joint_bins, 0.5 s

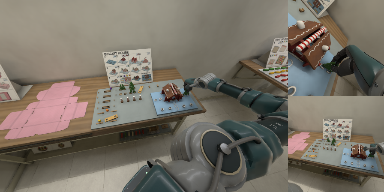R joints 98 122 -115 98 63 -33 16, 269 -669 95, -1 -17 -98, 88 -46 7, 3, tips 15 35 124, 23 54 126, 6 52 126, -10 41 59, -21 41 53. Torso joints 714. Base. Head -43 49. Camera 107 -60 632, 48 -45 -75, -68 -73 0

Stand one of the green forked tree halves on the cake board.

126 127 124 121 150 138 115 0 128 128 128 128 128 128 128 128 128 128 128 128 128 128 128 128 128 128 128 128 128
